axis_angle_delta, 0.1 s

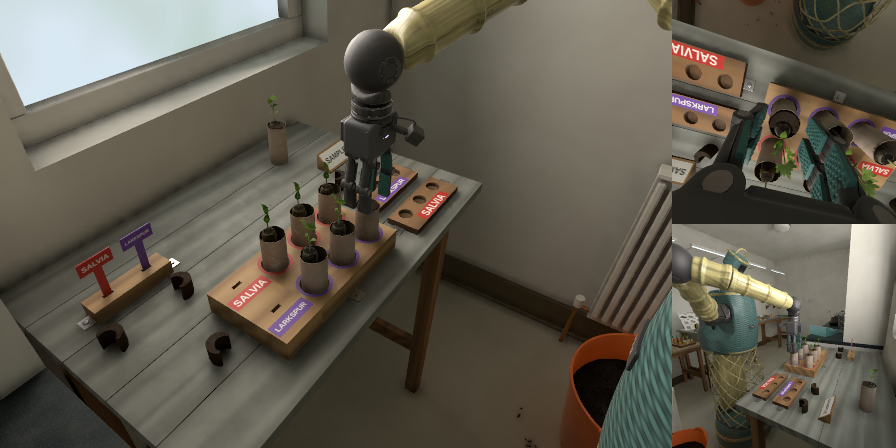R 637 -125 983, 0 0 -100, -6 100 0, 52. Camera 258 434 1451, 49 -61 -62, -78 -62 0

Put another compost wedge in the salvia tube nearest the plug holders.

position: 0.1 -0.1 3.3; rotation: 0.03 0.02 1.00 1.0
